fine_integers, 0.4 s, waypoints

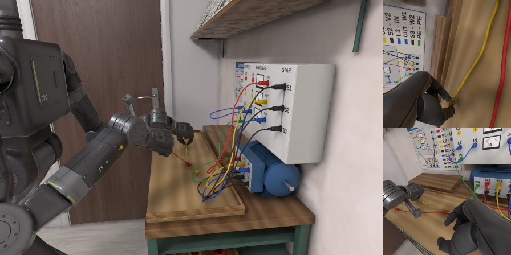R 381 -3 137, -19 72 -67, 97 25 0, 15, tips 15 26 124, 15 67 126, 6 44 74, -10 40 66, -21 39 60. L 507 312 36, 11 66 -74, -99 9 -6, 1, tips 14 -34 124, 16 -57 126, 6 -44 67, -9 -40 60, -21 -39 54. Base. Camera 415 -754 418, 11 96 -28, 99 -11 -1
38056,-318,13748,-14648,-19028,-6524,1459,1540,2611,12408,1503,6749,12567,640,4391,7372,-992,3994,6617,-2113,3883,5969,50682,31222,3572,-17065,18190,5916,75,1358,-3445,12445,1583,-5669,12611,645,-4370,6710,-948,-4008,5958,-2097,-3934,5407,0,0,0

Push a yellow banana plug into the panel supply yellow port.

38039,-343,13759,-14647,-19029,-6527,1439,1539,2578,12434,1477,6797,12558,612,4430,7346,-996,4003,6611,-2084,3874,5976,50657,30740,5164,-17065,18184,5928,0,1456,-4165,12287,1683,-4968,12411,648,-4376,6622,-1044,-4205,5858,-2089,-4033,5257,-1,-3,-2
